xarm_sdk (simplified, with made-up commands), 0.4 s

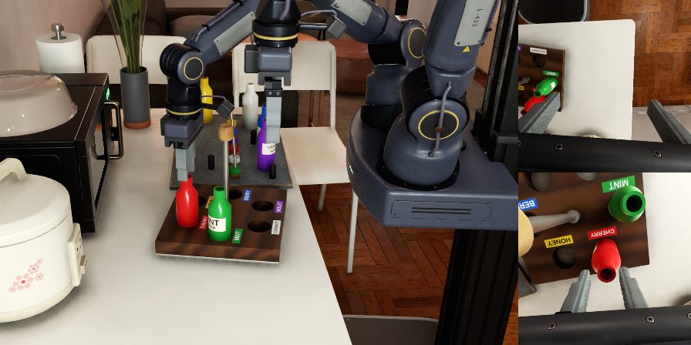R 523 135 895, 0 0 -100, 17 99 0, 35. L 349 383 1109, 0 0 -100, 0 100 0, 110. Base. Camera 348 1308 1474, 2 -90 -44, -100 -3 2
right.set_servo_cartesian([523.2, 134.5, 895.0, 179.9, -0.1, 170.2])
right.set_gripper_position(274)
left.set_servo_cartesian([349.2, 383.5, 1109.4, -180.0, -0.1, -180.0])
left.set_gripper_position(850)
base.move(0.0, 0.0, 0.0)

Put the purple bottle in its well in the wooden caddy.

right.set_servo_cartesian([499.7, 75.6, 945.1, 179.9, -0.1, 174.0])
right.set_gripper_position(344)
left.set_servo_cartesian([349.1, 383.3, 1109.5, -180.0, -0.1, -180.0])
base.move(-0.1, -0.1, 0.0)
